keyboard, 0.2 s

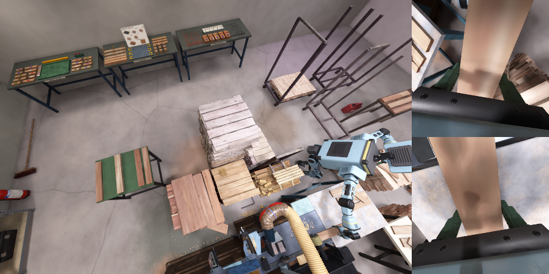R 1501 1888 -380, -1 100 0, -31 0 95, 76. L 2167 1748 381, -25 93 -26, 64 36 68, 76. Base. Camera 1889, 0 92 39, 100 0 0

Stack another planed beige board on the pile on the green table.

R> d26 r11 w9 x10 L> x10
